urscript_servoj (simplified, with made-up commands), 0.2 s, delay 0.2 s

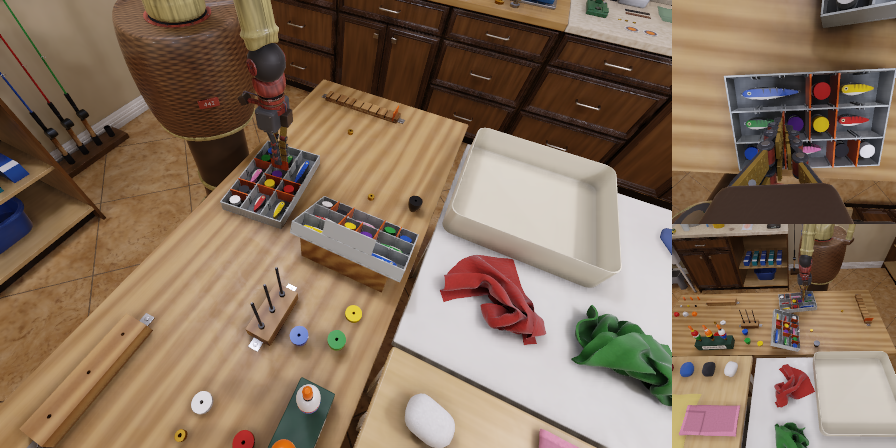R joints -17 21 50 96 0 12 -27, 453 131 69, 0 0 -100, 70 -72 0, 2. Torso joints 419. Base. Camera 1139 -46 707, -52 29 -81, 43 90 5
servoj([-0.2996, 0.3641, 0.8731, 1.6813, -0.0026, 0.2174, -0.4706])
rq_move(251)
set_torso([0.419])
set_base([0.000, 0.000, 0.0000])

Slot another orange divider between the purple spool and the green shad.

servoj([-0.2994, 0.3860, 0.8803, 1.6665, -0.0056, 0.2047, -0.4673])
rq_move(255)
